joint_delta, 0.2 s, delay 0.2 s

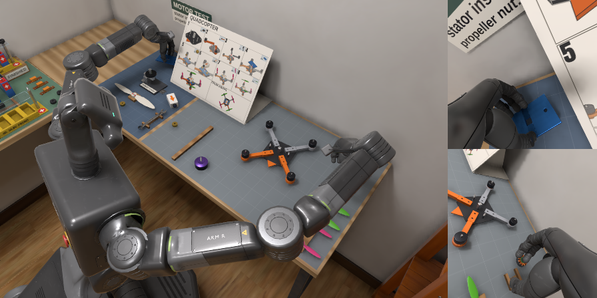R joints 114 35 -95 43 122 -74 -46, 676 -284 142, 0 0 -100, 61 79 0, 32, tips 15 23 124, 24 70 125, 7 70 125, -10 40 66, -21 39 60. L joints 103 69 -87 60 72 -63 27, 584 633 58, 0 -1 -100, -83 -55 0, 41, tips 15 -18 124, 21 -73 126, 4 -76 126, -12 -70 121, -28 -72 109. Torso joints 188. Base. Camera 44 -594 935, 37 54 -76, 82 -57 0

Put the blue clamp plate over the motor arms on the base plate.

R503502500502500499502499t500500500m500500500r500500499l500500500 L602498487502500416474485t501491499i500505499m500504499r500500500l500500500 T499 B500500500
